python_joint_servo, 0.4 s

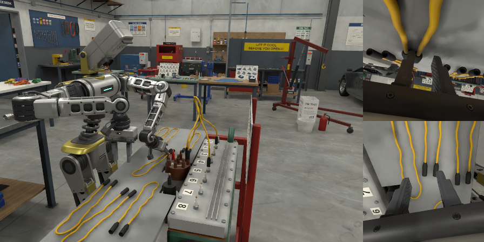R joints 106 77 -104 113 -86 90 -61, 380 -360 196, 0 0 -100, -99 -11 0, 41. L joints 88 -4 -135 93 81 -95 -3, 370 137 23, 20 74 -64, -97 26 0, 27. Torso joints 471. Base. Camera 830 -1159 610, -26 92 -28, 96 27 2
right.servo_j([1.844, 1.351, -1.808, 1.967, -1.506, 1.576, -1.071])
right.gripper.move(0.041)
left.servo_j([1.543, -0.072, -2.359, 1.630, 1.409, -1.658, -0.058])
left.gripper.move(0.027)
torso.move(0.471)
base.move(0.000, 0.000, 0.000)

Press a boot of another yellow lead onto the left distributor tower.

left.servo_j([1.524, -0.063, -2.369, 1.680, 1.393, -1.656, -0.001])
